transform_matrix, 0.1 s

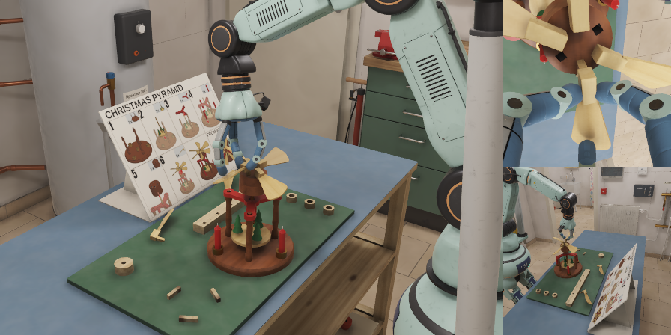R 421 65 247, -23 18 -96, -80 53 29, 42, tips 0 -13 146, 13 8 148, -52 30 147. Base. Camera -161 903 738, 50 -75 -44, -83 -56 2
matrix: -0.562 -0.795 -0.228 0.421 -0.827 0.534 0.176 0.065 -0.018 0.287 -0.958 0.247; gripper: 0.042; thumb: 0.000 -0.013 0.146; index: 0.013 0.008 0.148; middle: -0.052 0.030 0.147
base: 0.000 0.000 0.000

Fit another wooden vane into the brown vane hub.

matrix: -0.564 -0.794 -0.227 0.421 -0.826 0.536 0.177 0.065 -0.019 0.287 -0.958 0.239; gripper: 0.028; thumb: 0.000 -0.010 0.144; index: 0.009 0.004 0.146
